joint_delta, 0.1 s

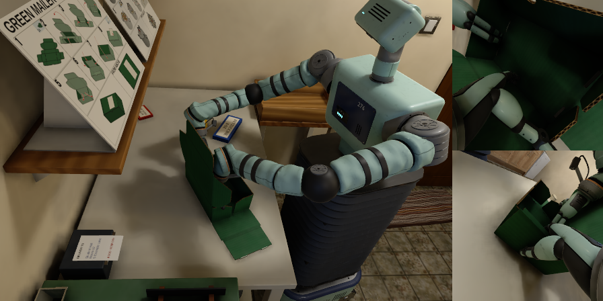R joints 46 38 -30 72 113 -93 -45, 527 -190 22, 3 2 -100, -5 100 2, 5, tips 15 45 103, 17 61 105, 4 63 104. L joints 83 23 -84 67 93 -71 -1, 555 16 33, 17 49 -86, -19 87 46, 81, tips 16 31 88, 18 -109 90, 4 -111 91. Torso joints 238. Base. Camera 776 649 824, -29 -72 -64, -95 31 8

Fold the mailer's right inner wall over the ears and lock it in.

R504494498494499502499495t503529482i500490497m500498500 L499478489469503486497500t500498502i506493495m500500500 T499 B500500500
